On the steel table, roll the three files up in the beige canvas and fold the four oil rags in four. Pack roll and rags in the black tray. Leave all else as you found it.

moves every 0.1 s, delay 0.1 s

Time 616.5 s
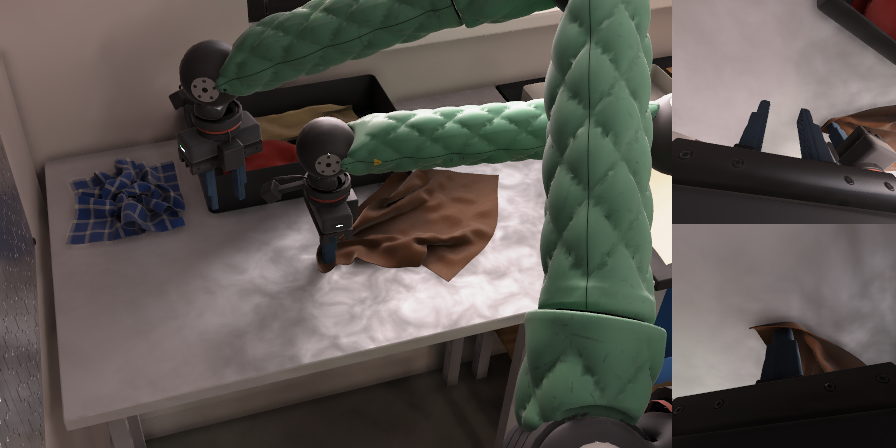C542 R496739494500600500472500596000e622677491 L459707494500600500585500552033e574603466

hold
hold
hold
hold
Le491500502
Le485491495
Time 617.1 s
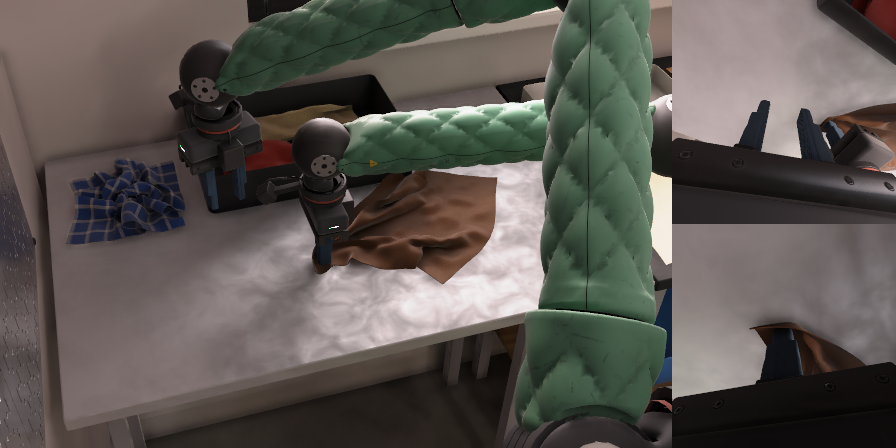C542 R495739494500600500471500596000e622677490 L459707494500600500585500552033e573602465

Le480485490
Le479484488
Le478484488
R501500499500500500500 Le477485489
R501496499500500500533 L502498499e481490493
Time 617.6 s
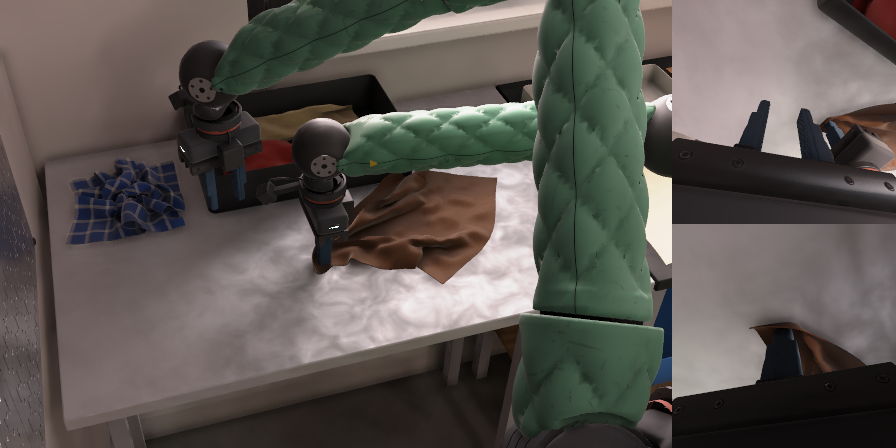C542 R495739494500600500471500596000e622677490 L459707494500600500585500552033e565590456

R502489498 L503500498500498500500e489500500
R505480498500501500500 L507502496500494500500e499508507
R512474497500502500500 L513505494500489500500e507512511
R520474495501503500500 L517506493500488500500
R527480492500504500500 L514504495500491500500
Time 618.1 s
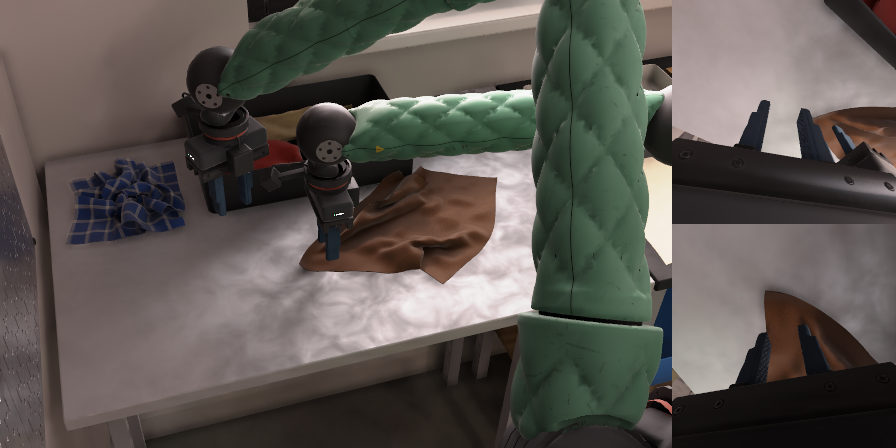C542 R500730493500600501474500597033e626671492 L463710492500600500578500563033e568590455

R531485491500505500500 L510503496500494500500
R533488490500505500500 L508502497500495500500
R532489490500505500500 L511504496500494500500
R533489491499505500500 L519507494500491500500e510508507
R534491491499506500500 L526510493500488500500e512505503
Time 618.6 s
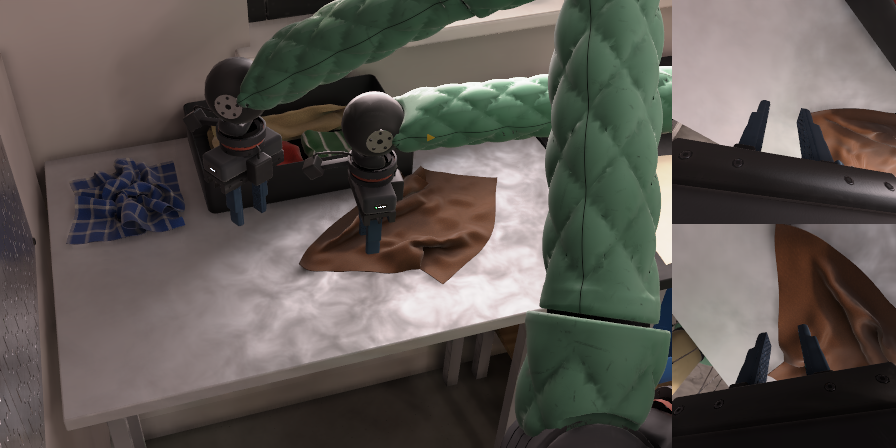C542 R516723488500600501483499599033e642667497 L470713490500600500569500573033e573591456

R534495491500506500500 L530512493500487500500e516507504
R534499491500507499500 L532514493500488500500e516507503
R533502492500507499500 L532514495500489500500e508499497
R531504493499506500500 L529513496500491500500e499492493
R528504493499506500500 L527512496500492500500e496491493
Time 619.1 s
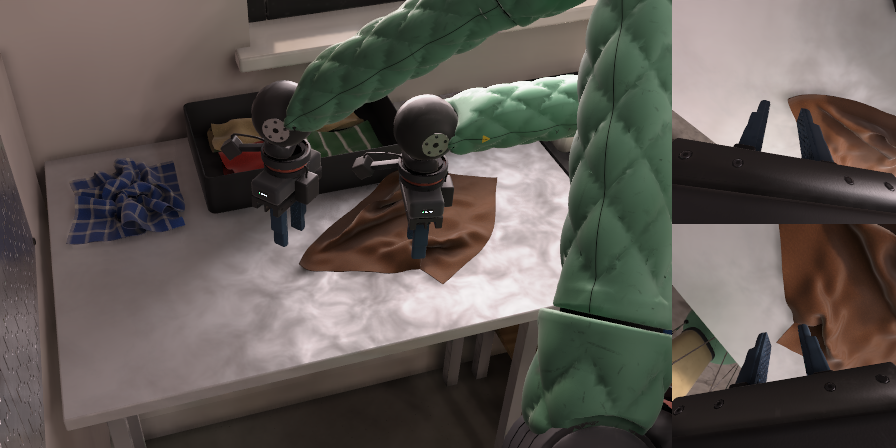C542 R534724484500600500495500600033e658666501 L486721487500600500552500585033e580588452

R522503494500505500500 L522509496500493500500e496495496
R517502495500504500500 L517507497500495500500e496498499
R511500497 L511504498500497500500e496502502
R506500499 Le497504505
hold
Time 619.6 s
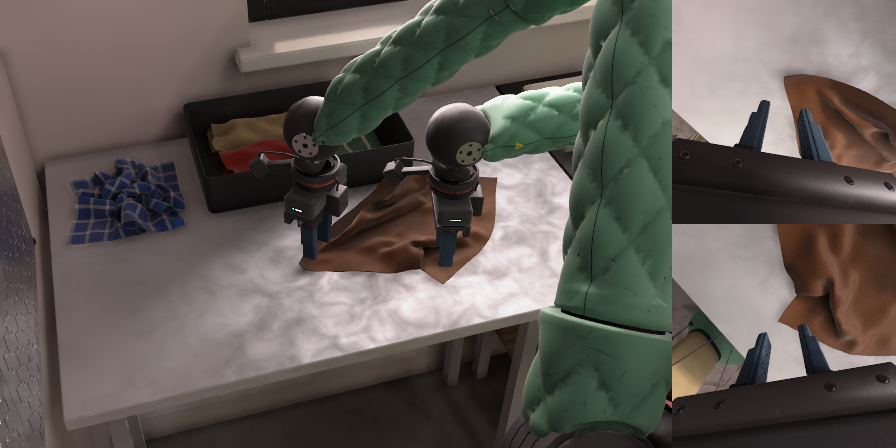C542 R541725482500600500501500600033e665667502 L493725486500600500545501589033e580585448

hold
hold
R501499499 L500500500501503500500
R501501499 L499502501501507499500
R501504499501500500500 L496504502501511499500
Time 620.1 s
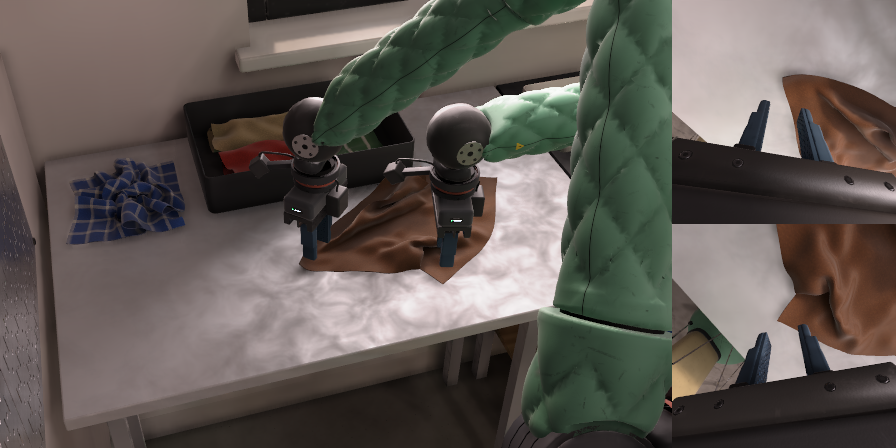C542 R541726482500600500501500600033e665667502 L493726487500600500549500587033e577584448

R500506500 L495506503501513500500
R501506500 L495507503501514500500
R501505500501499500500 L495507503501515499500
R501507500 L495507503501515499500
R501510499501499500500 L495509503501514500500
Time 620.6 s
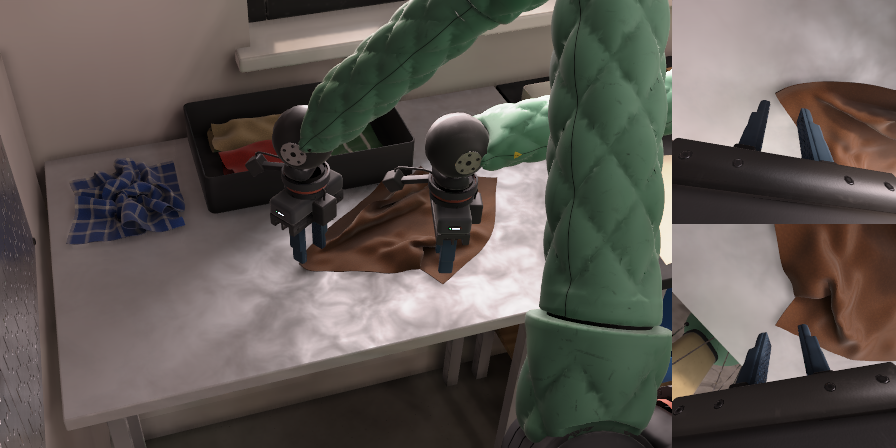C542 R541730483500600502500498600033e665669502 L489730489502600501570498571033e565582447

R501513499 L497511502501510500500e488513515
R501513500501500500500 L499512501501507500500e498518520
R502511500 L500510501e500517518
R502507499 L501506500500501500500
R501503498 L501502498
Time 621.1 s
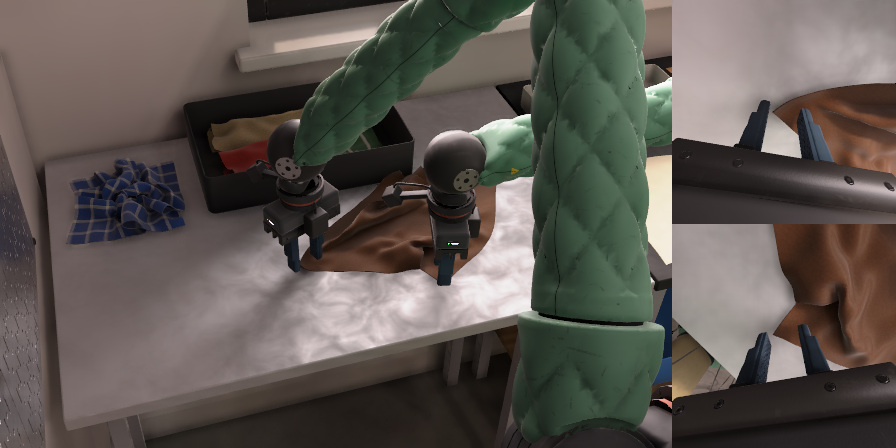C542 R541737483500600503499497600033e665672502 L488737490502600502578497563033e563586452

hold
hold
hold
R501502500500499500500 L501502500
R501505500 L500505500500500501500
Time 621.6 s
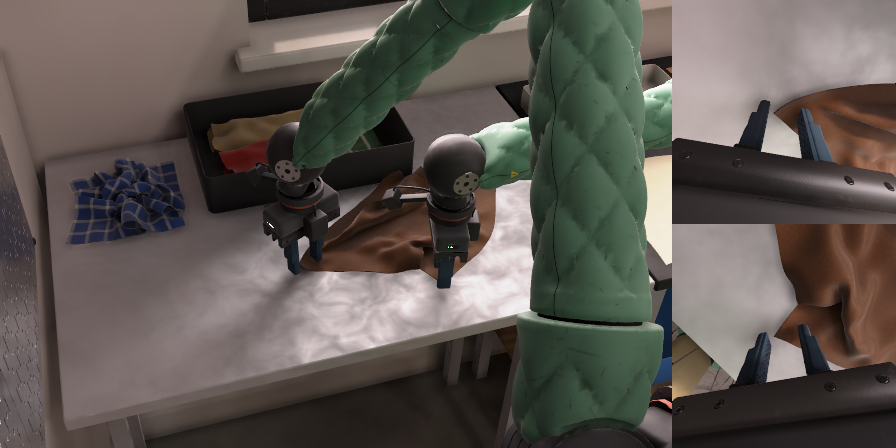C542 R541737483500600503499497600033e665672502 L488737490503600502578497563033e562586452

L500503500
hold
R501498499 L502498499500500500497
hold
hold
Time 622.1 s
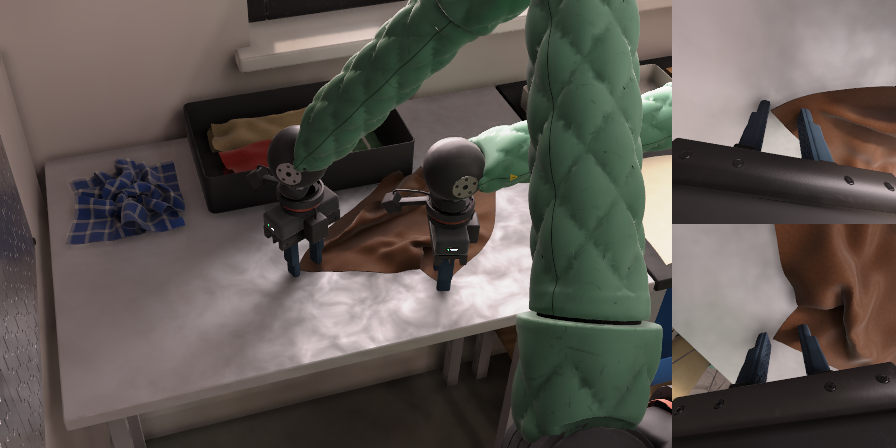C542 R541739483500600503498497600033e665673502 L488739490502600502578497563030e562587453

hold
hold
R501499499 L500499499
R501500499 L501500499
R501501499 L501501499
R501502499 L501501499500500500503
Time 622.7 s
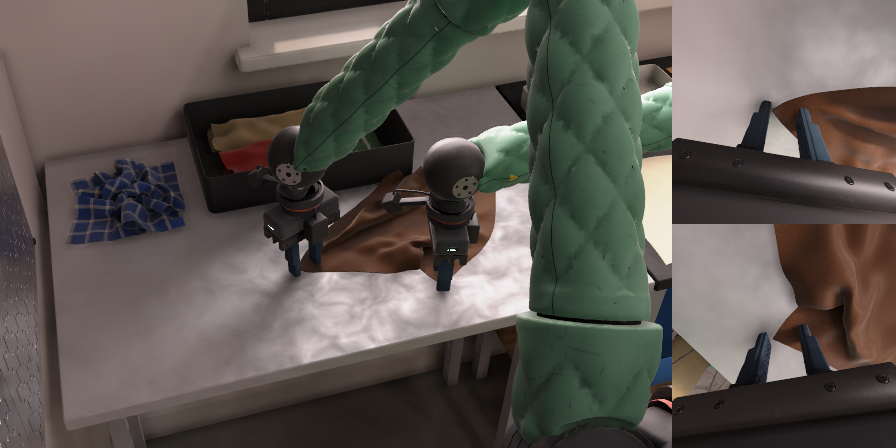C542 R541739483500600503498497600033e665673502 L488739490502600502578497563030e562587453

hold
hold
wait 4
R501502500499500500493 L501501499500500500493
R501501501 L502501500
R501501502 L503501501
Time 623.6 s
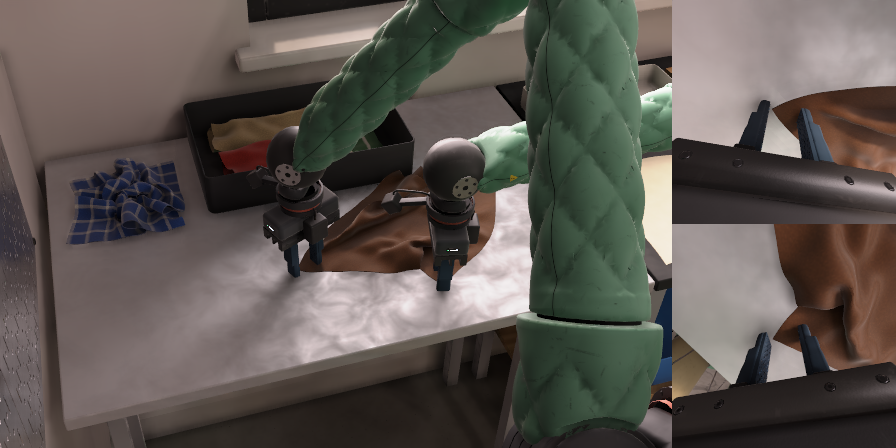C542 R541739484500600503498497600026e665673502 L488739490503600502578497563028e561587453

R501501502500500500493 L504501501500500501493
R501501502
R501501501500500500493 L503501500500500500493
R501501502 L504501500
R501501502499500500496 L504501500499500500495
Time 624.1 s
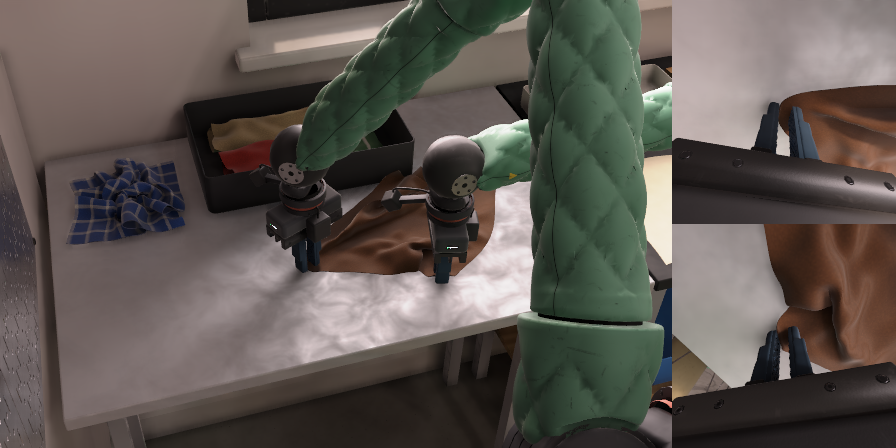C542 R541739485500600503498497600012e665673502 L489739491502600502578497563013e562587453

R501501503 L504501501
R502502503500500500497 L503501501500500501497
hold
L502501499500499500497
R501502500
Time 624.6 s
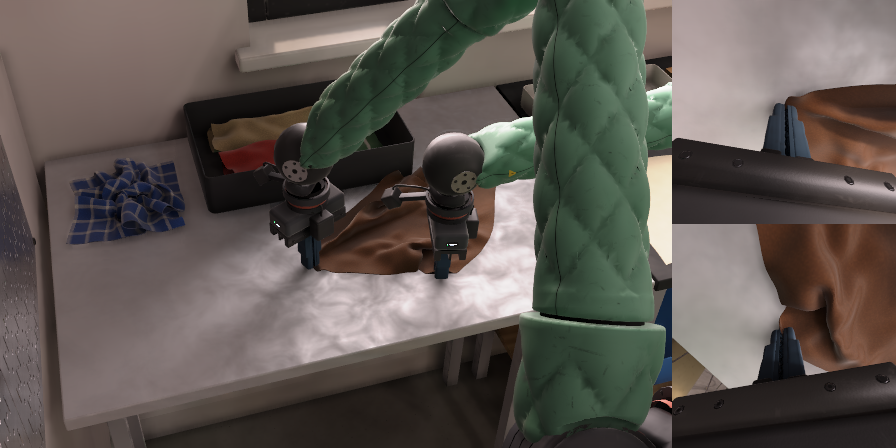C542 R541739486500600503498497600002e665673502 L490739492502600502578497563001e564588453

R501502500500500500497 L501501499500500500500
hold
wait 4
R501493499499499500500 L499492496499496501500
R500483498 L497482493499492501500
R499469496498498501500 L494470488499488501500
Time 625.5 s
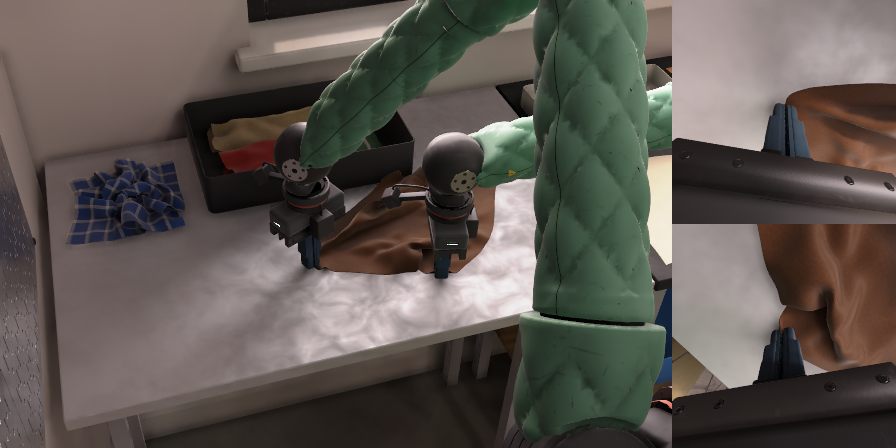C542 R541737486500600502497498600002e665672502 L489737491501600501575498566001e567587453

R497461492498497501500 L491463484499485501500
R495462491499496501500 L489461481499483501500
R493468491499496502500 L487464480500483500500
R491470492499497502500 L486465480500483500500
R491470492499497502500 L486465480499483500500
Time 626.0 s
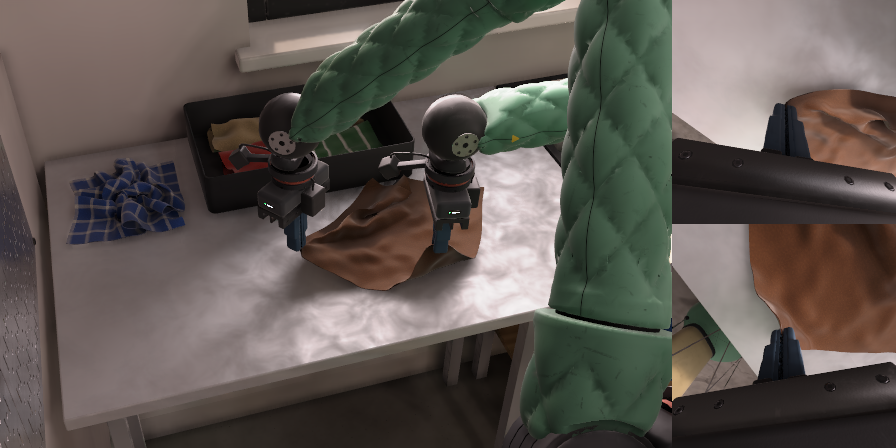C542 R538719483497600499492501600002e663665501 L483719483500600501553499585001e576583447

R493469492500497502500 L487465480499484500500e504496494
R493467492500496503500 L487464479500484500500e494487485
R491465489499496503500 L487464478500484500500e494488487
R490463487499496503500 L486466479500484500500e495491490
R489461486499496503500 L485466479499485501500e497494493
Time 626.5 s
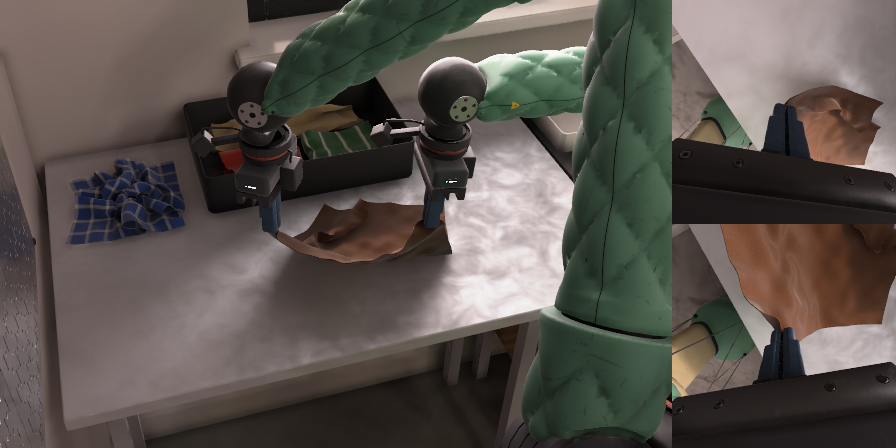C542 R533702478493600498485501599002e659657499 L476700472500600501526499597001e577575437

R488463486500496503500 L486467478499486500500
R487463485500497503500 L486467477500487500500
R486463483499497504500 L485467475500488500500e496496495
R485464480499497504500 L485468474500489500500e496498498
R484465479499497504500 L485469474500490500500e496500501
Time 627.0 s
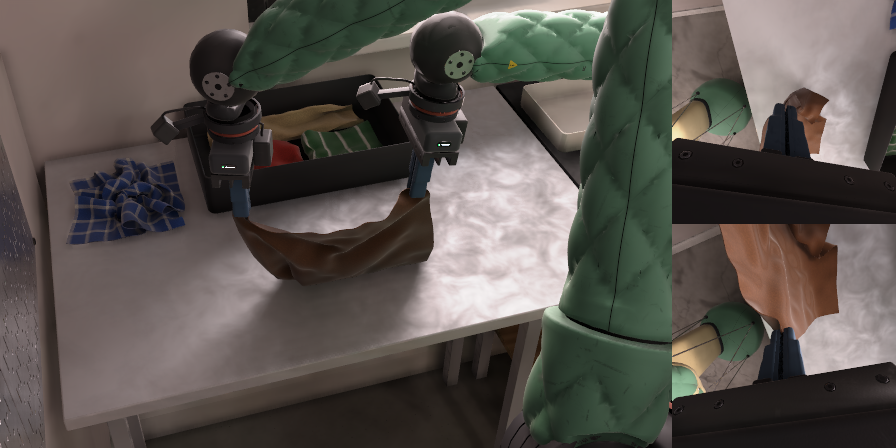C542 R525683470487599496479501598002e652649496 L467684460500600500501500600001e577571431

R485468480500498503500 L485471473499491501500e495500501
R486473482500498503500 L485472473499492501500
R488475483499498503500 L485471473500492500500
R488476483499498503500 L484471473500492500500
R488476483500498503500 L484471473500492500500
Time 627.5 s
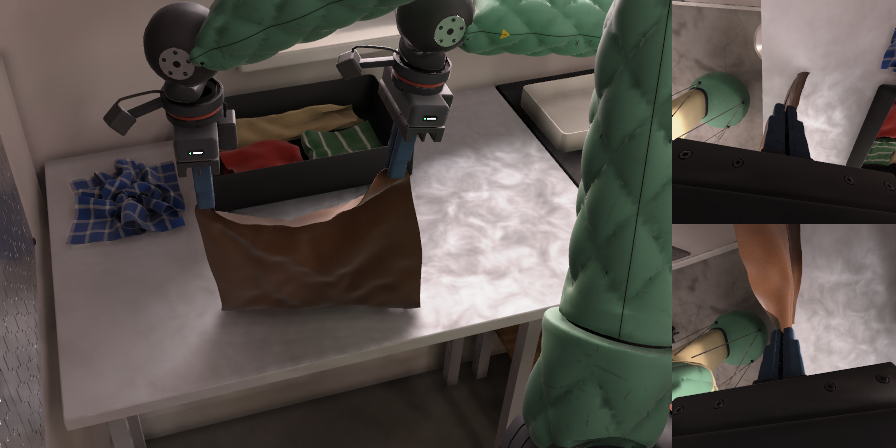C542 R517668461482598494475501597002e645642492 L458668446500600500485500599001e575569427

R488475481500498503500 L485471472500492500500e488497497
R489475475499498503500 L488475469500492500500e489496495
R492479469499498503500 L493480465499494500500e492496495
R500488464 L500490461499496500500e496496494
R507501464 L507502462e499496494
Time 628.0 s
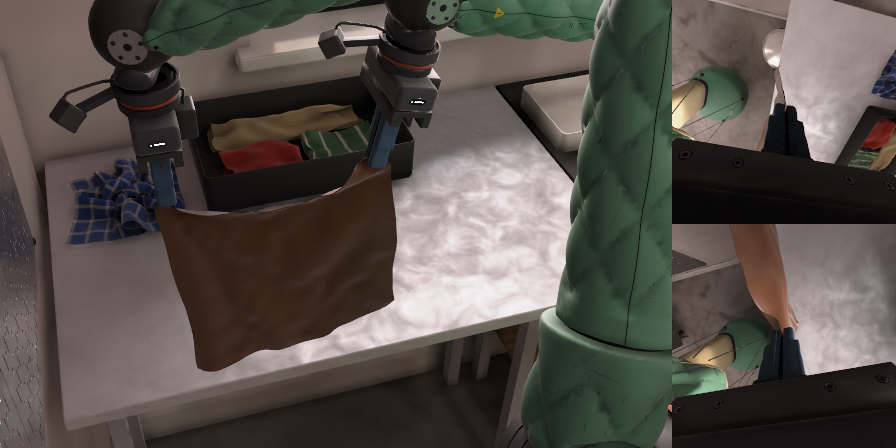C542 R511657448478597493472500596002e638636488 L451656430500600500473500596001e573565421

R509512472 L509513471
R506519482 L507519483
R503520492 L503519492
R501516497 L501515497
R501508498 L501508498
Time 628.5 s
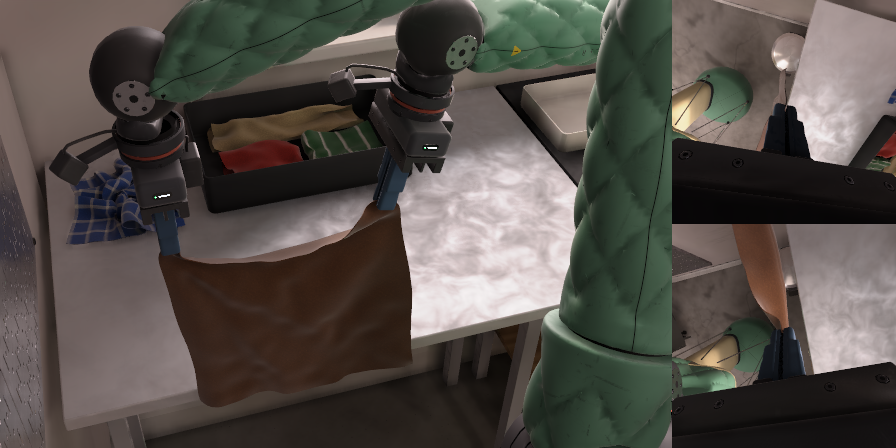C542 R513665437477597493472500596002e638639489 L454664419500600500472500596001e571564420

hold
hold
hold
hold
R501499500
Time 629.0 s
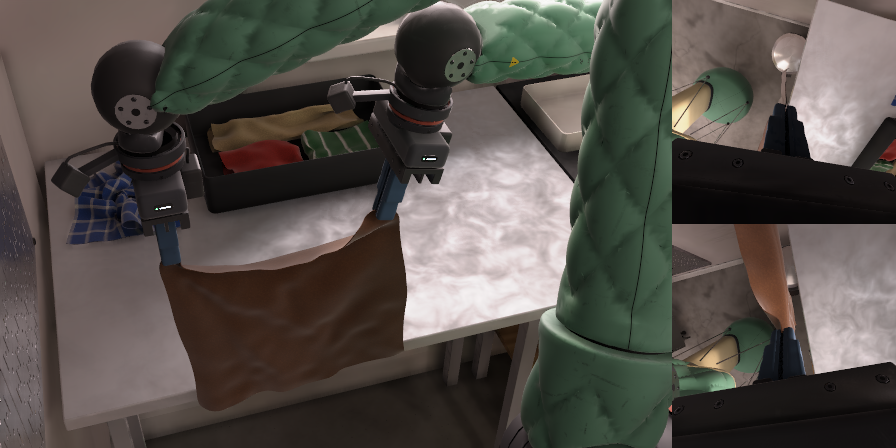C542 R513666437477597493472500596002e638639489 L454666419500600500472500596001e571564420

R501499500 L501499500
R502499500 L501499500
hold
hold
hold
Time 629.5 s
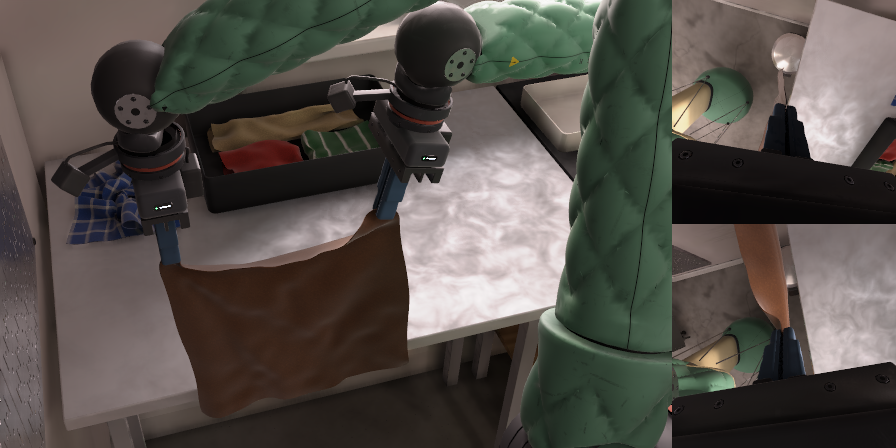C542 R513666437477597493472500596002e638640489 L454666419500600500472500596001e571564420

hold
hold
hold
hold
hold
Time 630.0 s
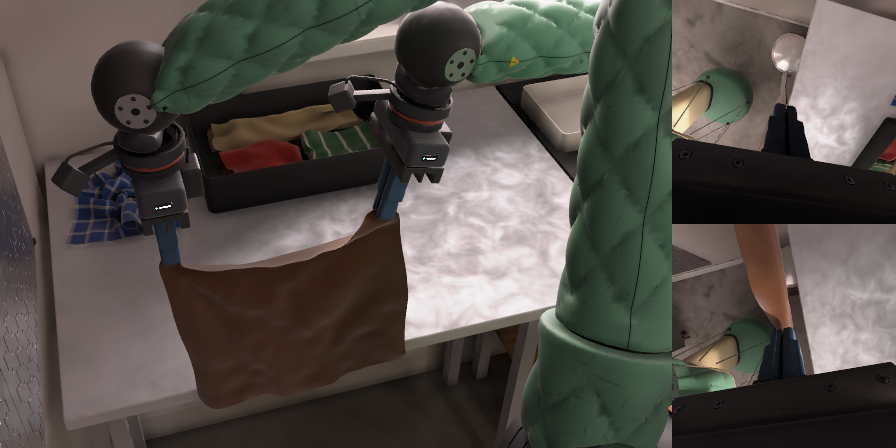C542 R513666437477597493472500596002e638640489 L454666419500600500472500596001e571564420

hold
hold
hold
hold
hold
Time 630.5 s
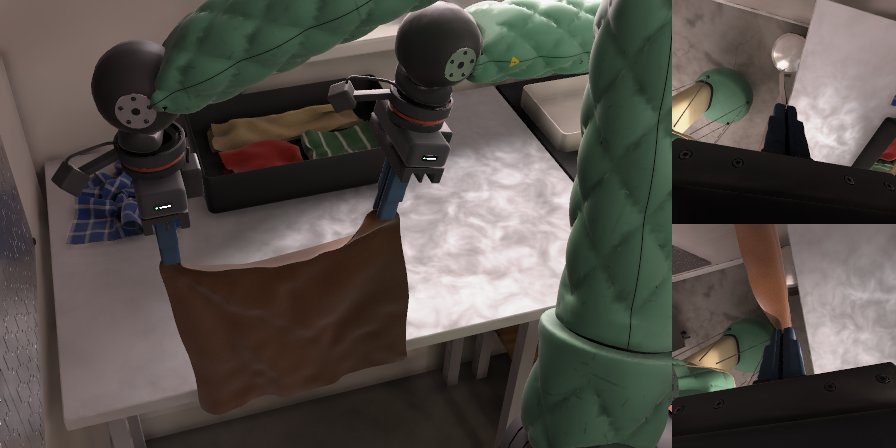C542 R513666437477597493472500596002e638640489 L454666419500600500472500596001e571564420

hold
hold
hold
hold
hold
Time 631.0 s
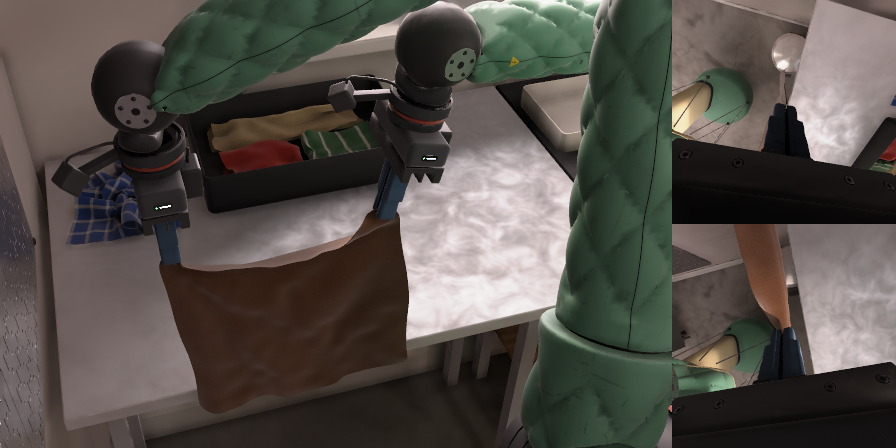C542 R513666437477597493472500596002e638640489 L454666419500600500472500596001e571564420

hold
hold
hold
hold
hold
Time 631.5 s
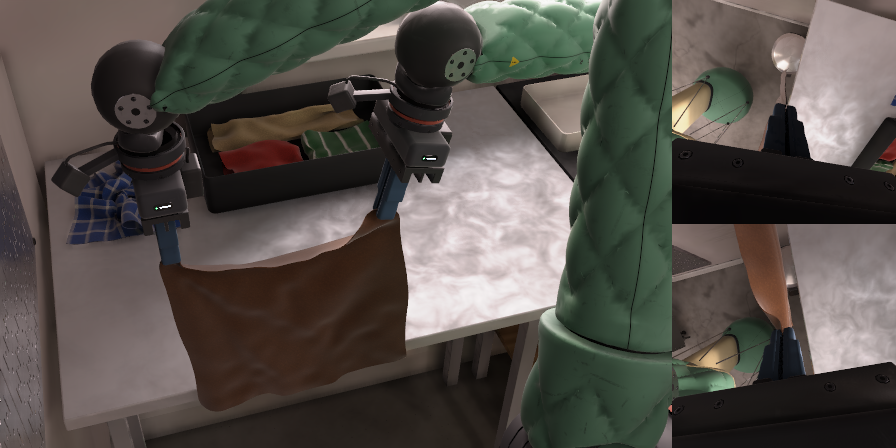C542 R513666437477597493472500596002e638640489 L454666419500600500472500596001e571564420

hold
hold
R501506498 L500502498
R502514498 L499507497e489501504
R502522497 L497515496
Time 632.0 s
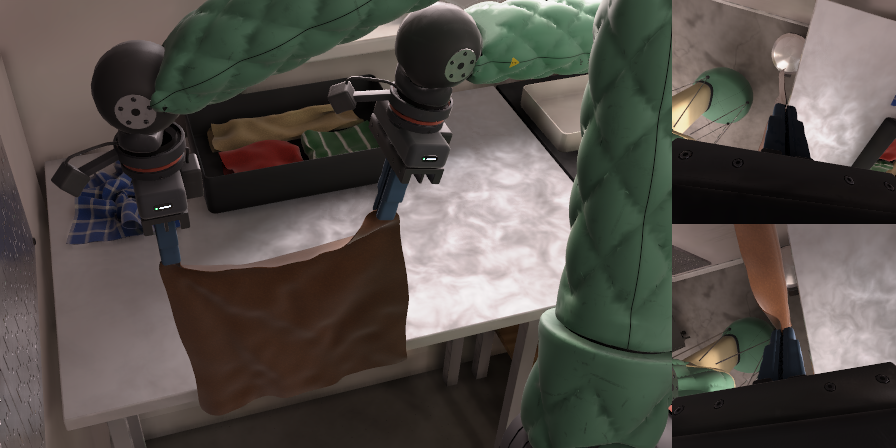C542 R513668437477597493472500596002e638641490 L453667419500600500472500596001e570564420

R502527497 L496521495
R502529498 L497525496
R502529500 L499528499e481505511
R501530503 L501529502e481506512
R500528505 L500527505e481507514
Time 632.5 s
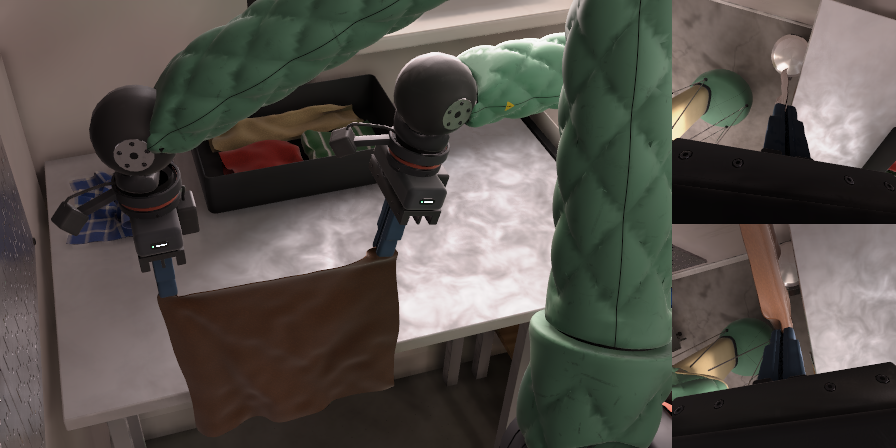C542 R514684437477597493472500596002e639649493 L452681418501600500472500596001e562565423

R498525512 L498524512e481509517
R495520518501500499500 L495520519
R494516522501500498500 L493517523
R494514522 L493516524
R495512522501500499500 L493514525
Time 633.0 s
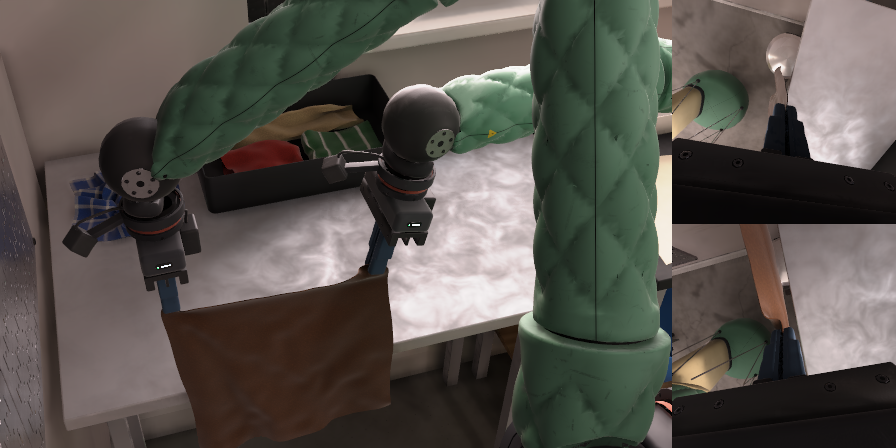C542 R511696446479598493472500596002e639656494 L449693427501600499472501596001e554570431

R495511521501500499500 L494513524
R494512522501500498500 L494513524e485514518
R494513523 L493512525e485514518
R493512525501500498500 L493512526
R493511526 L493512526
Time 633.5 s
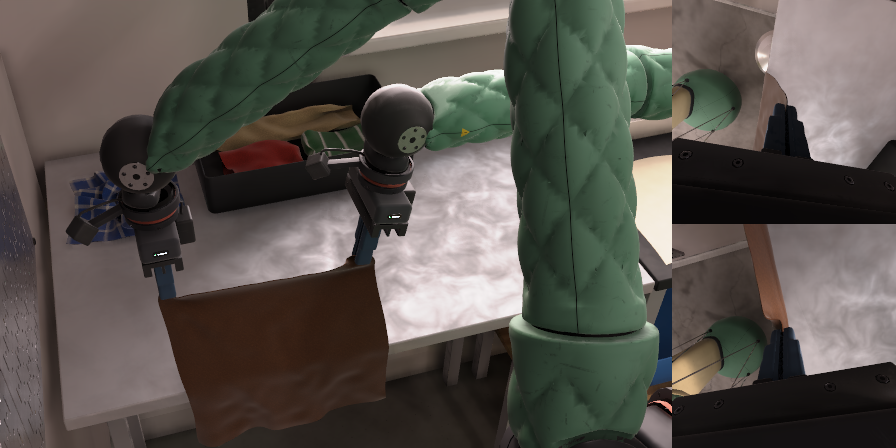C542 R507704459482598494472500596002e638660495 L445702441501600499472501596001e549575439

R493511526501500498500 L493512527
R494510527 L492510527
R493508526501500498500 L492508527e488517519
R493507526 L493507527e488517518
R493506525501500499500 L492506527e488518519
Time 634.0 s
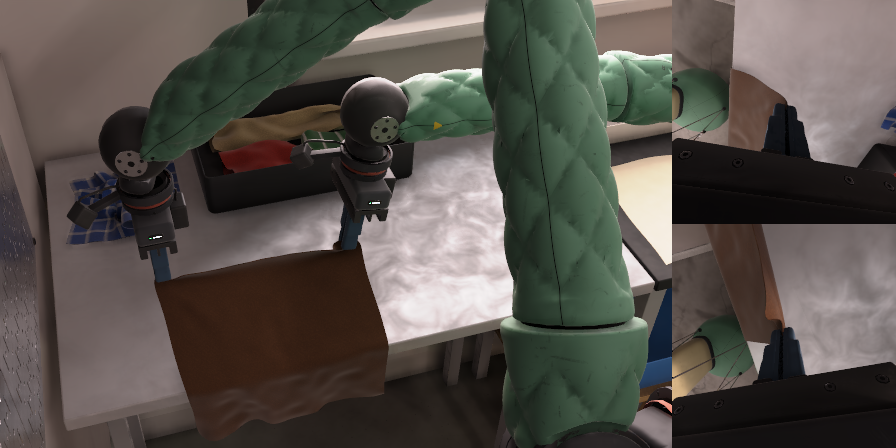C542 R503710474486599495472501596002e635663494 L440708457501600499472501596001e545582446

R494505526501500499500 L492507527e489520520
R493504527501500498500 L492506528e489520519
R492504528501499498500 L492505528
R492503528 L492503529
R493502528501500499500 L492502528
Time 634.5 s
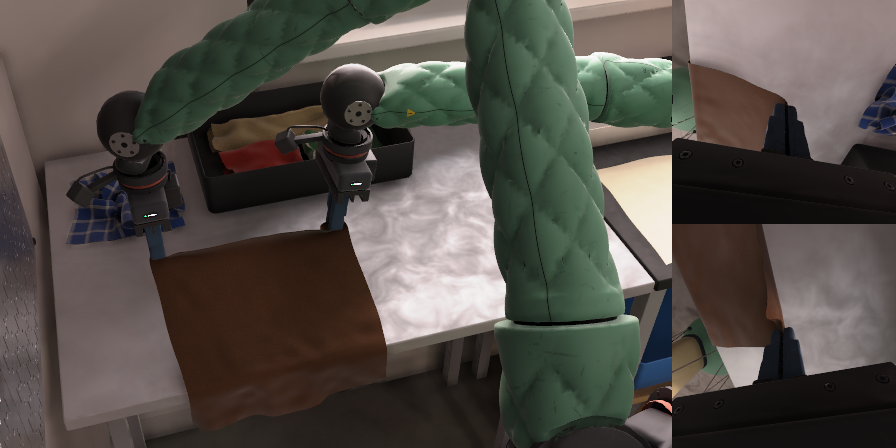C542 R498713489489599496471501596002e631665493 L435712472501600499472501596001e541590454

R493501529501500498500 L493501529
R493500528 L493501528
R493500526501500499500 L493501525e488519515
R494500522 L494500521e488517513
R496499515501500499500 L495499516e490516511
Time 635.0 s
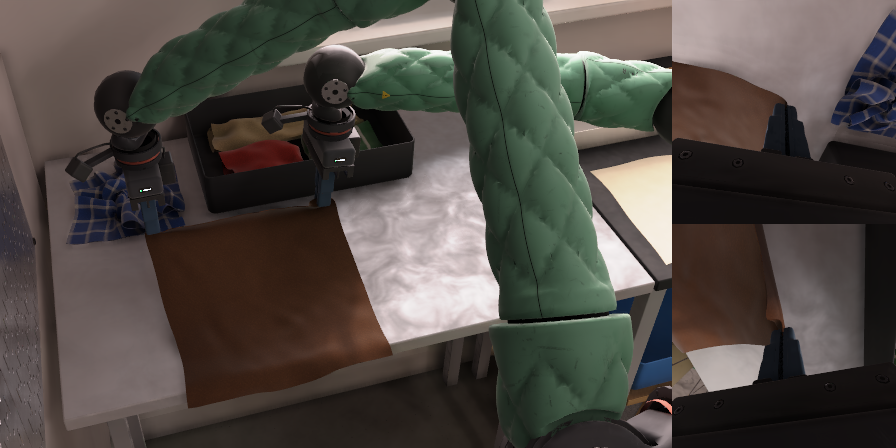C542 R494715504491600496471501596002e624666491 L431714487501600499472501596001e539596459

R499498511 L497499511
R500498505501500500500 L500498505
hold
L501498499
hold
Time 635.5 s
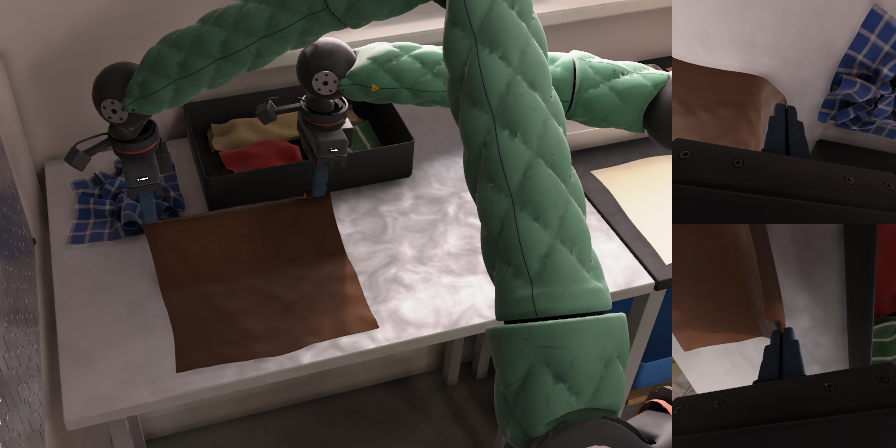C542 R493715508492600497472500596002e623666490 L430714492500600500472500596001e538598460

hold
hold
R501498498
L501497498
hold
hold
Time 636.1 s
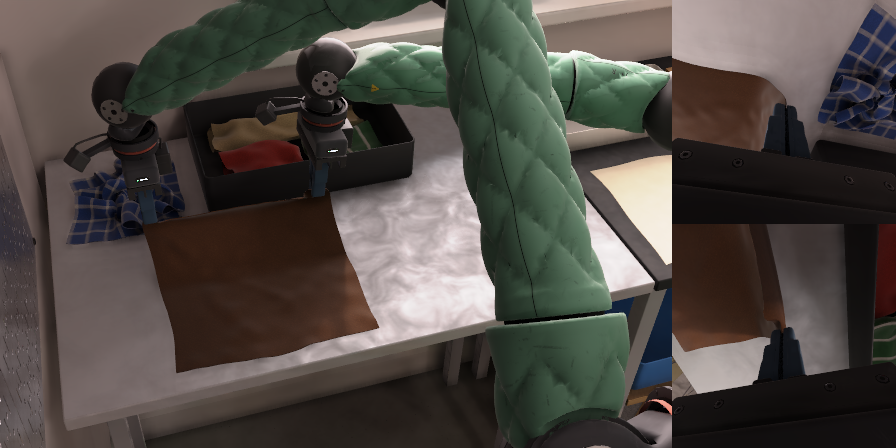C542 R493715508492600497472500596002e623666490 L430714491500600500472500596001e538598460

hold
R498497500 L498498501
R494496501 L495497502500499501500
R492496502 L492497502
R494496502 L493498501
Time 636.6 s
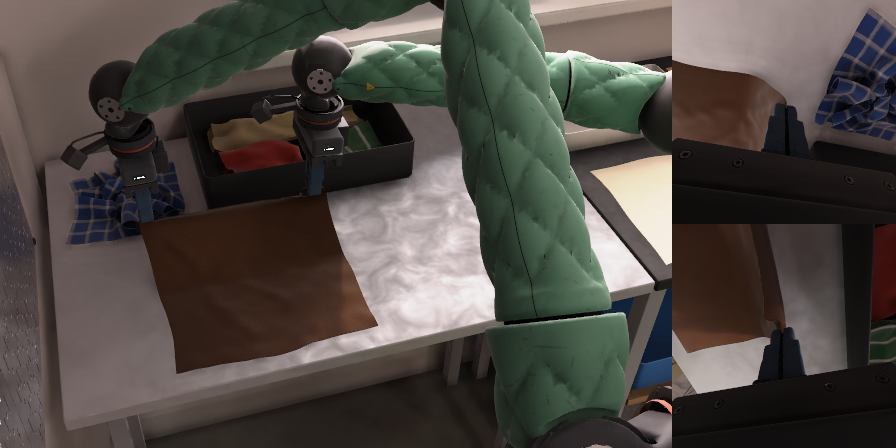C542 R490714509492600497472500596002e620666488 L427714492500600500471500596001e536599461

R497497501 L496498500
L500497500
hold
hold
hold
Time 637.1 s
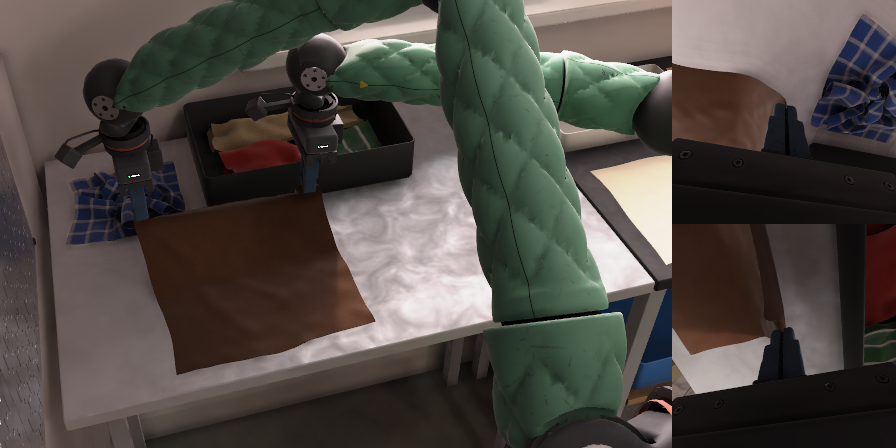C542 R489714509492600497472500596002e619665488 L426714493500600500471500596001e536599461

L500498498501500500500
R501498498 L501498498
R502496495501500499500 L503496494
R504494492501500498500 L505494489
R506493487501500496500 L507491483
